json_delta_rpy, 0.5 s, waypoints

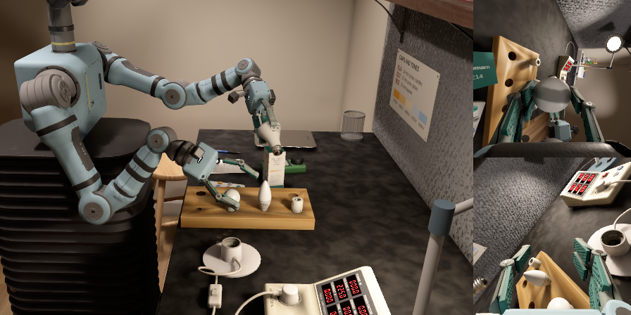R 516 -309 134, 86 -32 -39, -50 -58 -64, 75. L 586 -104 208, 25 -84 -49, 16 -46 87, 60. Camera 495 -1289 646, 0 91 -40, 100 1 2

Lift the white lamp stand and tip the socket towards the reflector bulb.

{"right": {"position": {"x": -46.4, "y": -82.2, "z": -41.5}, "rotation": {"roll": -39.4, "pitch": 10.2, "yaw": 0.5}}, "left": {"position": {"x": -28.1, "y": -10.4, "z": 1.9}, "rotation": {"roll": -8.6, "pitch": 47.0, "yaw": 11.7}, "grip": 0.47}}
